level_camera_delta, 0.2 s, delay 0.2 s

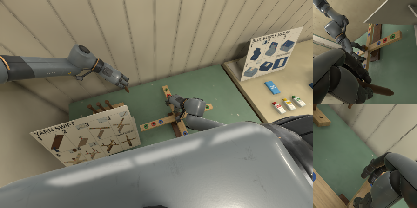R 99 679 301, -2 100 0, -55 -1 84, 42, tips 18 23 123, 27 82 124, 6 82 124, -16 82 121. L -185 554 387, 24 93 28, -84 6 53, 8, tips 17 -35 123, 25 -58 124, 6 -61 123, -13 -56 121. Base. Head -14 64. Camera 791, 0 90 44, 100 0 0

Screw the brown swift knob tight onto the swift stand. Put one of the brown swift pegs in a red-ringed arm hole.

R520505496500499499521t489478498i500500500m500500500r500500500 L502499500500500500492t502483494i500508497m500510496r500500500 B500500500
